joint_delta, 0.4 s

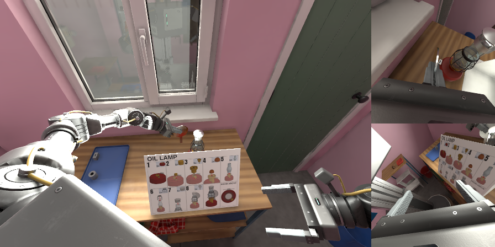R joints 53 46 -50 130 -64 18 -100, 348 -90 1136, -26 81 -53, 96 15 -24, 110. L joints 47 57 -66 82 -27 4 -120, 630 359 953, 59 -51 -63, -66 -76 0, 2. Torso joints 874. Base. Camera 123 40 1575, 64 35 -68, 48 -88 0

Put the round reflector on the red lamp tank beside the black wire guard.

R500500500501500499501500 L565400460403441564428498 B500500500
